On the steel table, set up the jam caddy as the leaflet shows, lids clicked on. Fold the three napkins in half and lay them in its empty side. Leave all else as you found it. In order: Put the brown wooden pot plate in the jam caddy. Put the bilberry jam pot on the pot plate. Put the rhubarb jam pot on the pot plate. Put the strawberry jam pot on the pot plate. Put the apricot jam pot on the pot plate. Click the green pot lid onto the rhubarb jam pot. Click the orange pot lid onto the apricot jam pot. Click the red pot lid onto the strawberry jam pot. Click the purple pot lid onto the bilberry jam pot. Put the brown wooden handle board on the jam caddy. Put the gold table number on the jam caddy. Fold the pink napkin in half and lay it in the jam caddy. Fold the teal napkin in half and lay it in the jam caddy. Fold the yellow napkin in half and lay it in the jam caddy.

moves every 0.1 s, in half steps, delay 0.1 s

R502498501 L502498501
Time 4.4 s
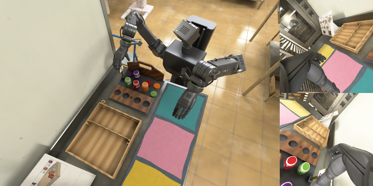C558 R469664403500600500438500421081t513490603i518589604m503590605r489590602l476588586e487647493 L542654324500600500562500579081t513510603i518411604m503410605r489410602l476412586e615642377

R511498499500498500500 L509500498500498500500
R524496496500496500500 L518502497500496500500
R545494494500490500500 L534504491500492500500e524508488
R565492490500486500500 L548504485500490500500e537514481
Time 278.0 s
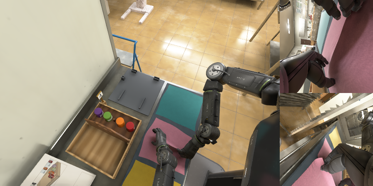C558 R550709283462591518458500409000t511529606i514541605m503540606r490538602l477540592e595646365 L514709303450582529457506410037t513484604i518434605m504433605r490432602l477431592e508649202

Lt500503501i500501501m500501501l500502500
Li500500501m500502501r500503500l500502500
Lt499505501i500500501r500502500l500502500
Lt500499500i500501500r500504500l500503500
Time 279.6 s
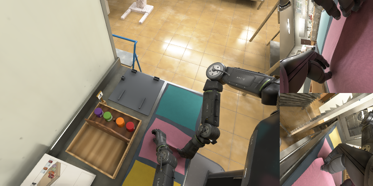C558 R550709283462591518458500409000t511529606i514541605m503540606r490538602l477540592e595646365 L514709303450582529457506410017t513473603i517444605m503441605r489444602l477443592e508649202

Ll500497500
Li501497501
Li500496501
R502498501 Lt500502500i500495501m500499500r500499500l500499500
R502494501
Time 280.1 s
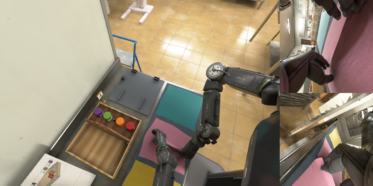C558 R550708283462591518458500409000t511529606i514541605m503540606r490538602l477540592e595646365 L514709303450582529457506410024t512479604i517443605m503442606r489442602l477440592e508649202

R502490501 Lt500504500i501493500m500497499r500497500l500497500
R500486500 L500498500i501493500
R499482502 Li501492500m500497500r500497500l500497500
R499480502 L502496499t501503500i500493500m500497500r500497500l500497500
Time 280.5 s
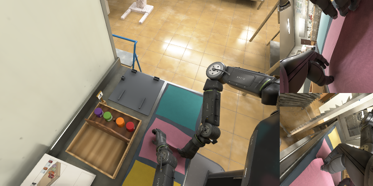C558 R549707284462591518458500409000t511529606i514541605m503540607r490538602l477540592e595645366 L514709303450582529457506410032t512483604i518436605m503439605r489439602l477437592e508649202

R499478502 L502496499t501504500i500497500m500496500r500496500l500496500
R500478500 Lt500504500m500496500r500496500l500496500
R499478502e490482505 L501496498t500504500m500496500r500496500l500496500
R498476501e490482505 Lt500504500i500499500m500496500r500496500l500496500
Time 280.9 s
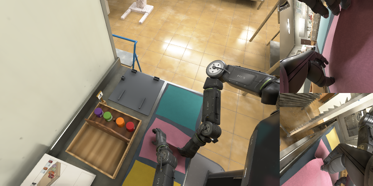C558 R549703284462591518458500409000t511529606i514541605m503540607r490538602l477540592e594642367 L514709303450582529457506410040t513487604i518433605m503434605r489434602l476432592e508649202

R498478501e493484504 L501496498t500504500i500498500m500496500r500496500l500496500
R500480500e495486503 Lt500504500i500497500m500497500
R500484500e495488503 L502496499m500497500r500497500l501498500
R500486500e497490503
